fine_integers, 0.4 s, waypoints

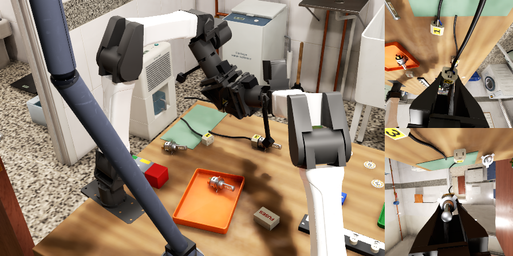R 429 192 135, 10 94 -32, -99 6 -12, 31. L 431 229 136, 11 -52 -85, 99 0 13, 31. Camera -392 -417 779, 60 56 -57, 66 -75 -5
42901,19161,13511,-14288,13993,8924,3137,43086,22881,13638,19029,18243,-3963,3138

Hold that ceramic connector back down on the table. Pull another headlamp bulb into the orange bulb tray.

43455,19176,13817,-14584,13789,9123,2137,43610,23015,13944,19832,17560,-4030,2137
